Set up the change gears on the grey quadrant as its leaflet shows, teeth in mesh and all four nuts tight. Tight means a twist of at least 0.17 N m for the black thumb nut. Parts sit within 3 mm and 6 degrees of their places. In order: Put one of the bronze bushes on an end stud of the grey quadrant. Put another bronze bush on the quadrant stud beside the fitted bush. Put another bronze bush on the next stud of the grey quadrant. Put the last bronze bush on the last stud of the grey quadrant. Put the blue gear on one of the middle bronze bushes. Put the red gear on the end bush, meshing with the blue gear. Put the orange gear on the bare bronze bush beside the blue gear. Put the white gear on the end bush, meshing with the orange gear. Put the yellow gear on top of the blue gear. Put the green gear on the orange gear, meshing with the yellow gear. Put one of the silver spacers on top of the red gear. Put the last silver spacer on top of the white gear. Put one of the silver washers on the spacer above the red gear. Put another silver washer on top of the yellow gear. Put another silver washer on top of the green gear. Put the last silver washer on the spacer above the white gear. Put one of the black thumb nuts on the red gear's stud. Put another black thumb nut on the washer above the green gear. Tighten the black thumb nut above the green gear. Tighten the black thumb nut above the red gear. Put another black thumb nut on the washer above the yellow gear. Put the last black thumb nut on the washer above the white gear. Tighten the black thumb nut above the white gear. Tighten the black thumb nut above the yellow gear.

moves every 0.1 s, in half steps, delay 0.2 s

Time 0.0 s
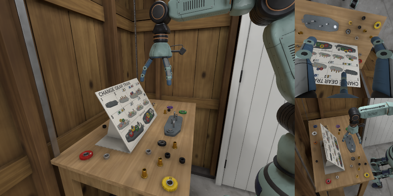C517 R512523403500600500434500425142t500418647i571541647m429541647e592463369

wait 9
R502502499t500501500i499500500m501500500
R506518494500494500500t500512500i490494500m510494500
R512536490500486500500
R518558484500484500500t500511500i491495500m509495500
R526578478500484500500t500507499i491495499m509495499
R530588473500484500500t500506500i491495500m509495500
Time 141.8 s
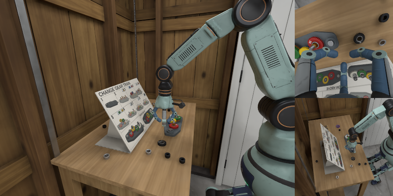C517 R516580406499600501407500463032t500476632i521512632m480512632e584466385

R444510410496526501500
R446516413496526501500
R455522431497526499500
R469526453498526501500
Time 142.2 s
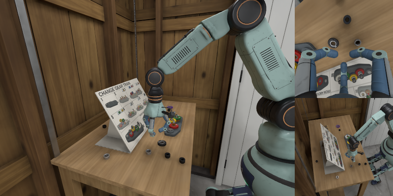C517 R503582387500600500402500482032t500476632i521512632m480512632e576469381

R485522477498518501500
hold
hold
R500500500500500500500
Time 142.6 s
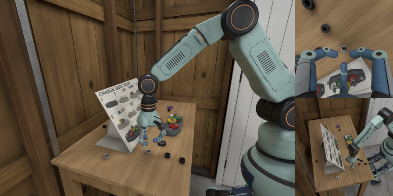C517 R498587378500600500400500498032t500476632i521512632m480512632e569473378

hold
hold
R501504502
R499520503
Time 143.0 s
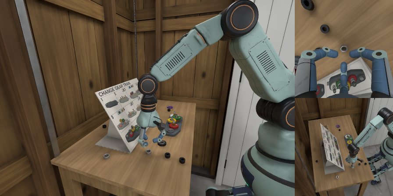C517 R498587378500600500400500498032t500476632i521512632m480512632e569474378

R498538501
R497550502
R499554503
R499542503
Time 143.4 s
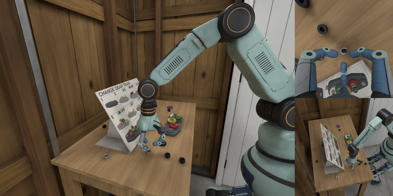C517 R497594378500600500400500498032t500476632i521512632m480512632e565476378

R500528500
R500514500
hold
hold
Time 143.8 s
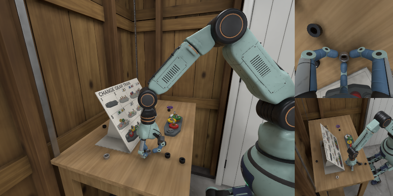C517 R497600379500600500400500498032t500476632i521512632m480512632e562479379

hold
Rt500506500i496498500m504498500
hold
Ri496498500
Rt500501500m501499500
Rt500502498i495498497m504497497
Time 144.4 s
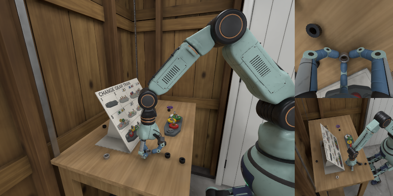C517 R497601379500600500400500498024t500481632i518510632m482510632e562479379

Rt500506495i490494493m510494493
Rt500510494i486492490m515492490
Rt500508495i488493492m513494492
Ri489494493m512494493
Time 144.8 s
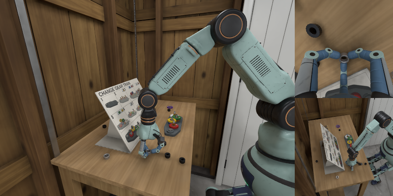C517 R497601379500600500400500498020t500482631i515509631m484508631e562479379

Rt500507496i490494493m511495493
Rt500506497i491494494m510495494
Rm510496494
Rt500505497i492494495
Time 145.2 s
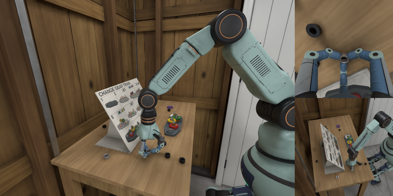C517 R497601379500600500400500498019t500483631i515509631m484508631e562479379

Rm509496495
Ri493495495
Rm508496495
Ri493495496
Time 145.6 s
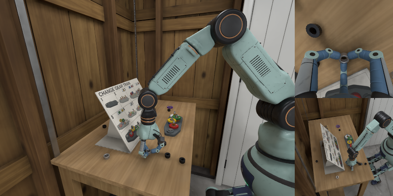C517 R497601379500600500400500498020t500482631i516509631m485508631e562479379

R500496500
R500486500
R502474503500496500500t500504498m507497496
R507462507500490500500
R516456521500484500500
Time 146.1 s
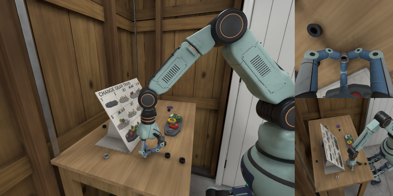C517 R497599379500600500400500497020t500482631i516509631m485508631e563478379

R532456541500482500500i493496496
R544460557500482500500
R550466565500484500500
R551474567502484499500
